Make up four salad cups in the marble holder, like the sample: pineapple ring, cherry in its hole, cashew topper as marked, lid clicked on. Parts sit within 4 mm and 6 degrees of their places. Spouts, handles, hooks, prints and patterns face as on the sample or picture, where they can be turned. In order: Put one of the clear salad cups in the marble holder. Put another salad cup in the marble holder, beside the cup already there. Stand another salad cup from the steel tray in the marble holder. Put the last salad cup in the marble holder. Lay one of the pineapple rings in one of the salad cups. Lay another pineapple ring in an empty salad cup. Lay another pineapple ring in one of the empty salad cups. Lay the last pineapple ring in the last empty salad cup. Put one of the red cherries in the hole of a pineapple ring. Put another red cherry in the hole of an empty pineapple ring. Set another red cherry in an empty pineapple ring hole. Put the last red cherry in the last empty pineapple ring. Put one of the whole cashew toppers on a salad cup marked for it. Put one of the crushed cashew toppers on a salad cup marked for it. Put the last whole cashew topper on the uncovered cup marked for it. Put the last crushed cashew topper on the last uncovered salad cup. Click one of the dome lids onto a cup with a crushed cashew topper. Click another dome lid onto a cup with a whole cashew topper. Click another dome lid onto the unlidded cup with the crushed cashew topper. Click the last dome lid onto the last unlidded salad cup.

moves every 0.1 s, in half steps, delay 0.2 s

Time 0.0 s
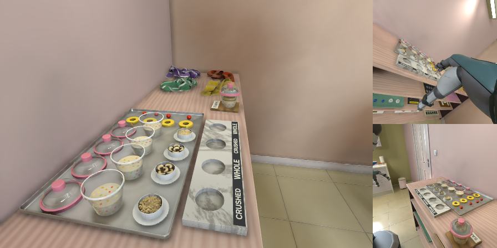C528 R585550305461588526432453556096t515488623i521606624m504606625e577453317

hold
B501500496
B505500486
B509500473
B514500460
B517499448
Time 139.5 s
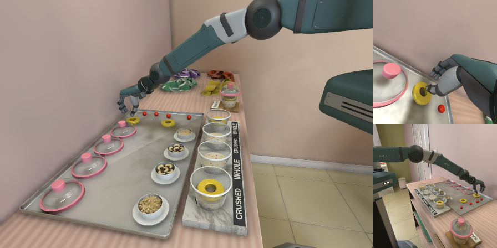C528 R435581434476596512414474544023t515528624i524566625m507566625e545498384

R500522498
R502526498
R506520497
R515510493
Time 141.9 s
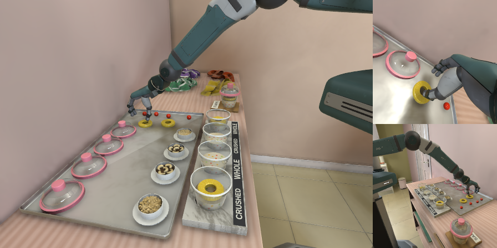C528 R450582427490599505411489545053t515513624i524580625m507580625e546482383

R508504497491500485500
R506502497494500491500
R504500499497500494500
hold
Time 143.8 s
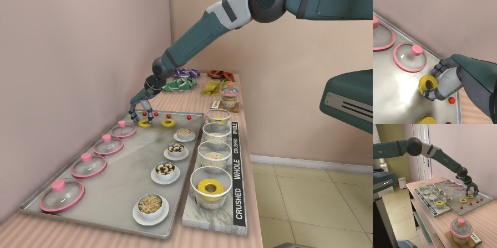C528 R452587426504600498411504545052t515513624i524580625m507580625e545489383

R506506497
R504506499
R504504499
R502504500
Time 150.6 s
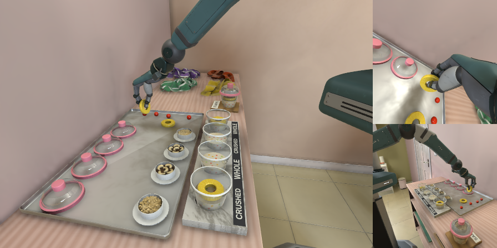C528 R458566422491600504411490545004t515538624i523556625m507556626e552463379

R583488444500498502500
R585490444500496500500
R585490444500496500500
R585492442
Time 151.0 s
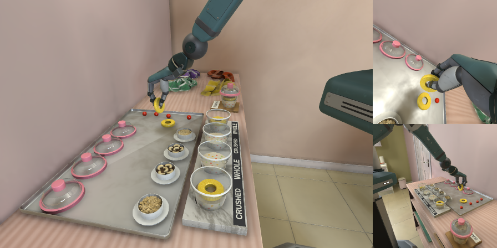C528 R475563410489599505410488543004t515538624i523557625m507557626e560447374

R585492442500496500500
R583492442500496500500
R583492442500496500500
R583492444500496500500
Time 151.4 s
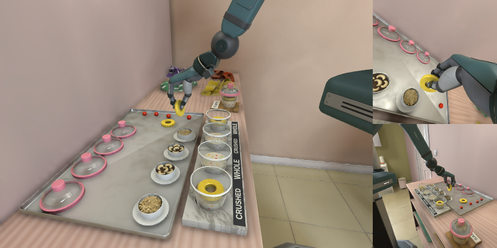C528 R494561398488599505410487540004t515538624i523557625m507557626e569437368

R581492444500496500500
R576496448500496502500
R565504456500496500500
R550514464
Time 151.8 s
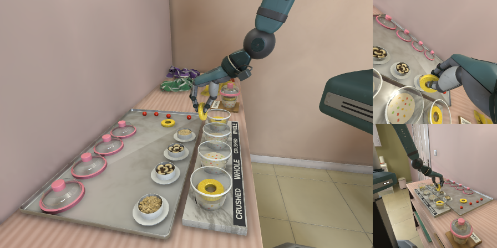C528 R512559386486599506409485537004t515538624i523557625m507557626e576429363

R534530475500498500500
R522544486500498500500
R511548492
R504540497
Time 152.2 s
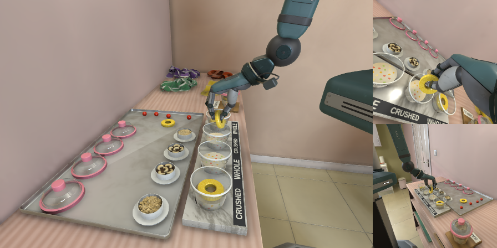C528 R520565380486599505408485536004t515538624i523557625m507557626e573431364

R502530500
R502524500500500502500
R496514503503500508500t500499500
R491504506505500515500t500498500i500501500m500502500
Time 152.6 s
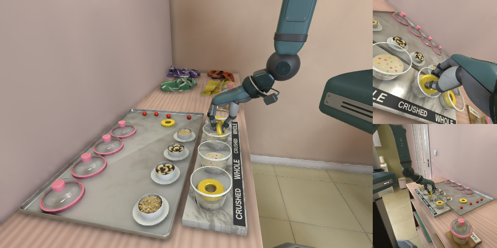C528 R521573380486599505408485536004t515538624i523557625m507557626e566437366

R492502503508500519500t500497500i500502500
R496504503507500517500t500495500i500504500m500504500
R494502503504500513500
R494502503504500511500t500498500
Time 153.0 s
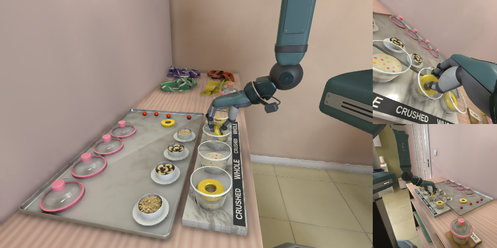C528 R519573381474596510410472535009t515535624i523559625m507559625e562443368

R494502501504500511500
R496504501504500509500
hold
R500500500500500502500
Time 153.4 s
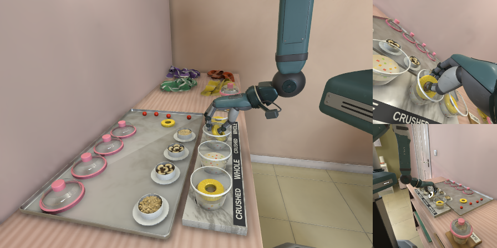C528 R517574381466593513413464534013t515533624i523561625m507561626e559447369

hold
hold
R498504502501500504500
R498508502503500506500t500498500i500502500m500502500
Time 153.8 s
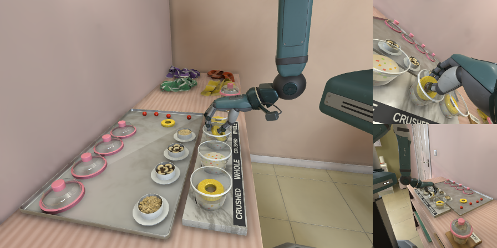C528 R517574381466593513413463534013t515533624i523561625m507561626e558447369

R498508502503500508500
R496504501501500508500
R498502500501500504500
hold
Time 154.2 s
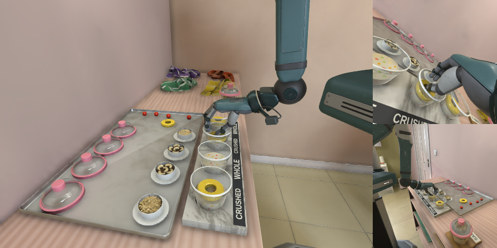C528 R516575382461591515416458533017t515531624i523562625m507563626e555451371

hold
R502504500t500505500i500496500m500495500
R504506497500500498500
R504508497t500503500i500498500m500498500
R504508497t500504499i500498500m500498499
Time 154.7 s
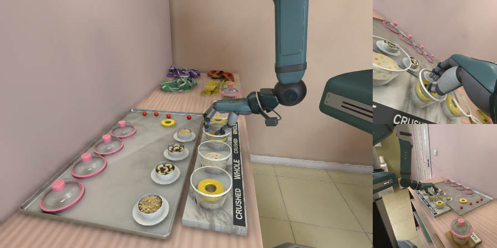C528 R516576382461591515416458533012t515533624i523561625m507560626e555452371

R502506500500500502500t500499500i501500500m500499500
R498502502503500506500t500503499i500498499m500497499
R496500503503500508500t501505499i500497499m499497499
R496500503501500508500
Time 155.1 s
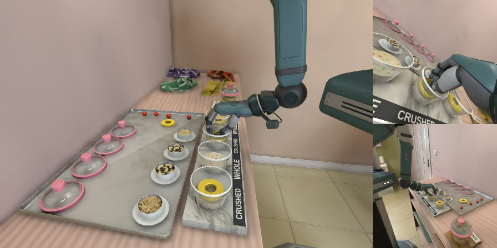C528 R517577381460590515416457533007t515536624i524559625m507558625e553454371

R496500501501500506500
R498500500503500504500t499496501i500501501m500502501
hold
hold
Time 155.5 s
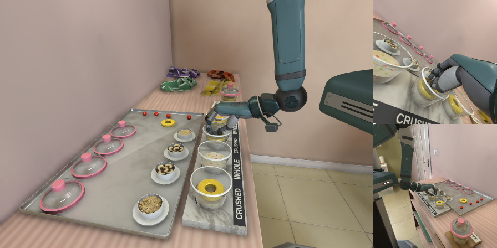C528 R516577382456588517418453532000t516541623i524556624m506555624e552457372

R502498500
R506494499
R504478497
R502460500
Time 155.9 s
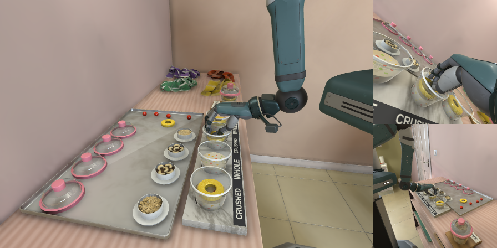C528 R516577382456588517418452532006t515536624i524557625m506557625e552456372

R497448505
R490448512500502500500t500494500i500506500m500507500
R474464525497504494500t500482500i500517500m500519500
R460482540494506489500t500478500i500521500m500520500
